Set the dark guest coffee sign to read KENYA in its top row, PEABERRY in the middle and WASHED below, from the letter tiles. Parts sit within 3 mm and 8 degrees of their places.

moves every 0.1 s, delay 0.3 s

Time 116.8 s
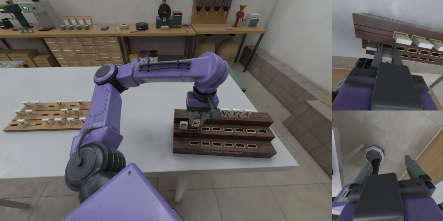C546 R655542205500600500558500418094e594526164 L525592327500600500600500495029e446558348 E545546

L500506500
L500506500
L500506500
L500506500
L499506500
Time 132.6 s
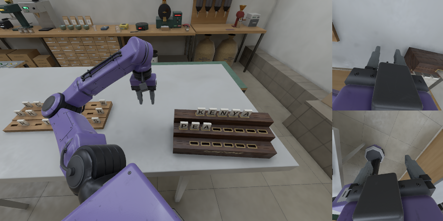C546 R655542205500600500558500418094e594527163 L472592355501600500600499499042e404575327 E545546

L435509504500498501500e475502452
L435509504e479501453
L436508504e484499457
L436509503500499502500e487498459
L436508503e490497463
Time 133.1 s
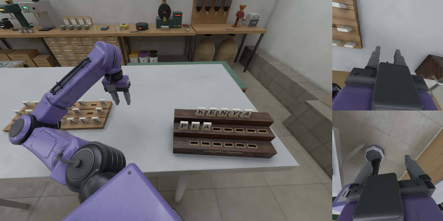C546 R655542205500600500558500418094e594526164 L443595357501600500600499501042e391579307 E545546

L435509503500499501500e492497466
L435508504500499501500e494495471
L435507504e496493477
L436505504500499501500e497490481
L438504503e498494487
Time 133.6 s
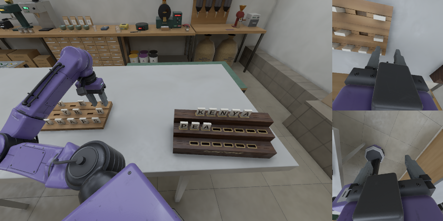C546 R655542205500600500558500418094e594526164 L414599359501600500600499502042e385579290 E545546

L445504503501499501500e499497492
L454505502e500502498
L467507502500499501500e500502498
L480509501500499501500e501507500
L491507501e501507501
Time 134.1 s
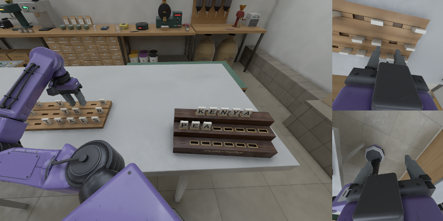C546 R655541205500600500558500418094e594526164 L387601360501600500600499503042e384576282 E545546

Le500502500
hold
hold
hold
hold
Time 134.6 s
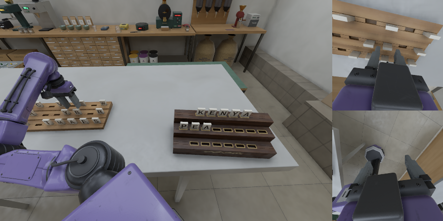C546 R655542205500600500558500418094e594526163 L380604361500600500600500504042e384578282 E545546

hold
L500508500
L500516501
L500520501
L500518501
L500513500e502512499
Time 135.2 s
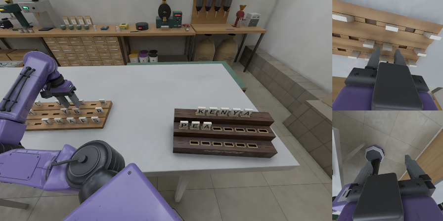C546 R655541205500600500558500418094e594526164 L380605361500600500600500504042e384577282 E545546

L500509500e502510500
hold
hold
hold
L500500500500499500472
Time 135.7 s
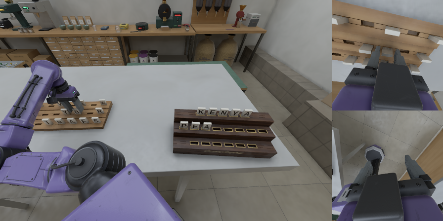C546 R655542205500600500558500418094e594526164 L380612361500600500600500504042e385584282 E545546

hold
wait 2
L500499500
L500493500
L501485499
L506471499500501500500
